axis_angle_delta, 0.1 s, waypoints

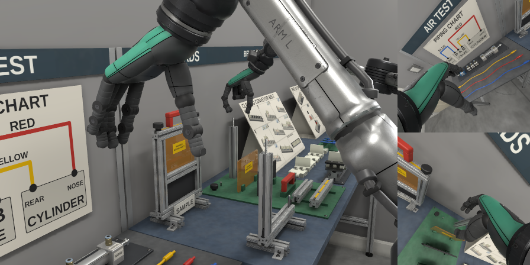R 630 -289 275, 0 0 -100, 100 -1 0, 51, tips 15 13 124, 24 79 125, 6 80 125, -10 40 66, -22 40 59. L 380 459 360, 0 0 -100, -100 0 0, 96, tips 15 12 123, 21 -106 124, 4 -106 125, -13 -107 122, -28 -104 102. Base. Camera 105 806 465, 51 -83 -21, -85 -52 -2

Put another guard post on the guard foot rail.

right position: 5.9 -8.3 -0.8; rotation: 0.21 -0.30 -0.93 3.2; gripper: 5.1; thumb: 0.0 0.0 0.0; index: 0.0 0.0 0.0; middle: 0.0 0.0 0.0; ring: 0.0 0.0 -0.1; little: 0.0 0.0 0.0
left position: -0.1 -0.1 0.0; rotation: 0.31 -0.93 0.18 0.1
base: 0.0 0.1 0.0
